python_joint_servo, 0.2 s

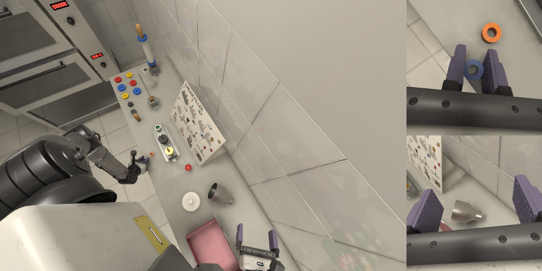R joints -46 -6 6 140 59 -49 115, 250 -155 394, 77 54 -35, 57 -82 0, 94. L joints -3 46 -91 68 -49 -61 -19, 105 449 27, 61 35 -71, 50 -87 0, 24. Torso joints 677. Base. Head 45 69. Camera 200 39 1010, 26 26 -93, 71 -71 0
right.servo_j([-0.800, -0.106, 0.110, 2.447, 1.029, -0.858, 2.003])
right.gripper.move(0.094)
left.servo_j([-0.061, 0.801, -1.587, 1.186, -0.847, -1.071, -0.338])
left.gripper.move(0.024)
torso.move(0.677)
base.move(0.000, 0.000, 0.000)
head.move(0.784, 1.200)

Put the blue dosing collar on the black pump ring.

right.servo_j([-0.801, -0.107, 0.108, 2.446, 1.028, -0.857, 2.002])
left.servo_j([-0.066, 0.856, -1.581, 1.287, -0.833, -1.102, -0.378])
left.gripper.move(0.000)
head.move(0.782, 1.200)
